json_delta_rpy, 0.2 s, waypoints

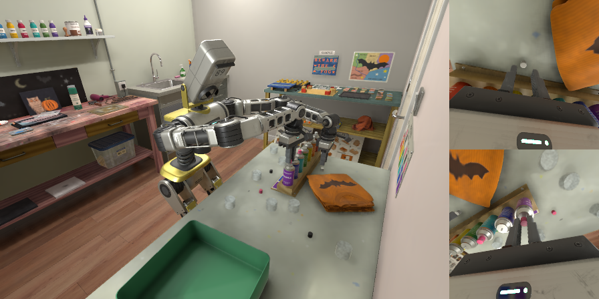R 466 54 156, 0 0 -100, -29 -96 0, 14. L 560 293 55, 0 -1 -100, -4 -100 1, 31. Base. Camera 718 -777 632, -51 73 -45, 83 56 -4

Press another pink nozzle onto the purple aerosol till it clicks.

{"right": {"position": {"x": -0.1, "y": -0.1, "z": -24.2}, "rotation": {"roll": 0.4, "pitch": 0.1, "yaw": 0.1}, "grip": 0.00}, "left": {"position": {"x": -0.8, "y": -0.2, "z": 0.8}, "rotation": {"roll": 0.3, "pitch": 0.0, "yaw": 0.6}}, "base": {"forward": -0.1, "left": 0.0, "turn_left": 0.0}}
